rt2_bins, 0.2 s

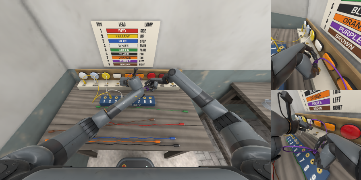R 586 -92 110, -48 58 -66, 84 51 -15, 0, tips 13 36 107, 25 58 110, 6 45 63, -14 43 56. L 692 66 115, 72 -20 -66, -15 -98 13, 0, tips 16 -35 107, 25 -58 109, 6 -45 63, -14 -43 56. Base. Head 0 49. Camera 129 -1 630, 66 0 -75, 0 -100 0

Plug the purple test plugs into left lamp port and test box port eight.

0 122 128 113 132 131 126 255 127 122 133 128 133 132 128 128 127 128 128 127 131 128 114 127 124 132 255 128 128 128 128 128 128 128 128 128 128 128 128 128 128 128 128 128
